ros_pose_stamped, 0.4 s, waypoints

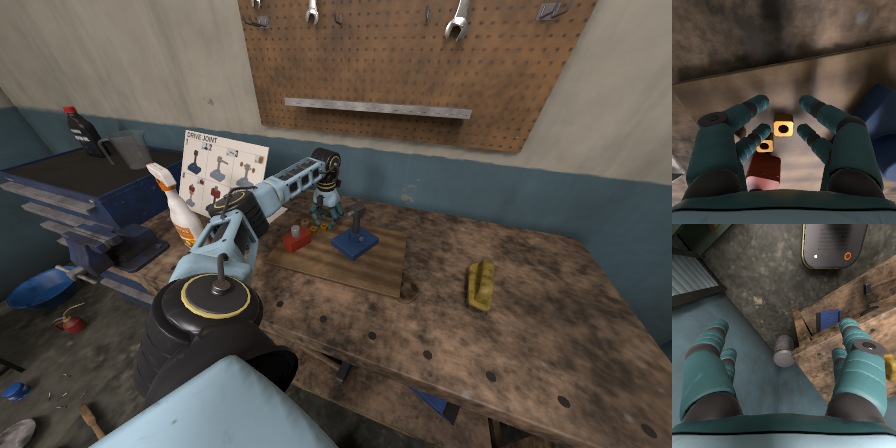R 298 -368 317, 0 0 -100, 0 100 0, 112, tips 19 -66 131, 19 66 131, -19 66 131, -19 -66 131. L 476 576 36, 0 1 -100, 39 -92 -1, 30, tips 19 23 131, 19 -23 131, -19 -23 131, -19 24 131. Base. Head 51 38. Camera 107 68 515, 49 61 -62, 78 -63 0
right_pose: {position: {x: 0.2976, y: -0.3681, z: 0.3166}, orientation: {x: 0.000, y: -1.000, z: 0.000, w: 0.001}}
right_gripper: {position: 0.1117}
right_thumb: {thumb_x: 0.0186, thumb_y: -0.0658, thumb_z: 0.1312}
right_index: {index_x: 0.0186, index_y: 0.0657, index_z: 0.1312}
right_middle: {middle_x: -0.0186, middle_y: 0.0657, middle_z: 0.1312}
right_ring: {ring_x: -0.0186, ring_y: -0.0657, ring_z: 0.1312}
left_pose: {position: {x: 0.4759, y: 0.5756, z: 0.0357}, orientation: {x: -0.980, y: -0.197, z: 0.000, w: 0.004}}
left_gripper: {position: 0.0301}
left_thumb: {thumb_x: 0.0186, thumb_y: 0.0230, thumb_z: 0.1310}
left_index: {index_x: 0.0186, index_y: -0.0233, index_z: 0.1310}
left_middle: {middle_x: -0.0186, middle_y: -0.0234, middle_z: 0.1310}
left_ring: {ring_x: -0.0186, ring_y: 0.0235, ring_z: 0.1310}
base: {forward: 0.0000, left: 0.0000, turn_left: 0.000}
head: {pan: 0.891, tilt: 0.664}

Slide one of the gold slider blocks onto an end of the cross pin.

right_pose: {position: {x: 0.2975, y: -0.3685, z: 0.3166}, orientation: {x: 0.000, y: -1.000, z: -0.001, w: 0.001}}
left_pose: {position: {x: 0.4757, y: 0.5756, z: 0.0256}, orientation: {x: -0.981, y: -0.196, z: 0.001, w: 0.003}}
left_gripper: {position: 0.0190}
left_thumb: {thumb_x: 0.0187, thumb_y: 0.0177, thumb_z: 0.1309}
left_index: {index_x: 0.0186, index_y: -0.0175, index_z: 0.1310}
left_middle: {middle_x: -0.0186, middle_y: -0.0176, middle_z: 0.1310}
left_ring: {ring_x: -0.0186, ring_y: 0.0177, ring_z: 0.1310}
base: {forward: 0.0000, left: 0.0001, turn_left: 0.000}
